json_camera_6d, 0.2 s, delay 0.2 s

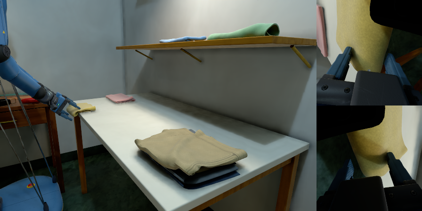R -507 47 1233, 65 52 55, 54 -83 15, 71. L -575 19 1339, 65 52 55, -55 83 -14, 71. Base. Camera 350, 0 -97 -25
{"right": {"position": [-0.507, 0.047, 1.233], "rotation": [-0.533, -0.203, 0.821, 0.539, -0.830, 0.145], "gripper": 0.071}, "left": {"position": [-0.575, 0.019, 1.339], "rotation": [0.532, 0.211, -0.820, -0.546, 0.826, -0.142], "gripper": 0.071}, "base": [0.000, 0.000, 0.000]}

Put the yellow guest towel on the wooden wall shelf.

{"right": {"position": [-0.501, 0.037, 1.235], "rotation": [-0.534, -0.201, 0.821, 0.529, -0.838, 0.138], "gripper": 0.063}, "left": {"position": [-0.568, 0.010, 1.340], "rotation": [0.532, 0.210, -0.821, -0.535, 0.835, -0.133], "gripper": 0.063}, "base": [0.000, 0.000, 0.000]}
